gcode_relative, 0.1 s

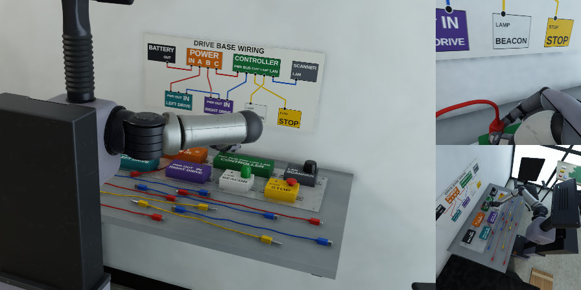R 667 -182 71, 57 48 -67, 70 -71 8, 3, tips 15 29 104, 13 51 105, 6 38 53, -8 36 46. Base. Camera -858 -626 735, 88 27 -38, 32 -95 5

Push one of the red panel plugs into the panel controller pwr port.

G91 G1 X0.0 Y-0.1 Z-2.1 A-0.1 B-0.2 C0.0 S0.0
M100 (thumb) -0.5 2.3 -1.6
M100 (index) 0.6 -2.1 -0.8
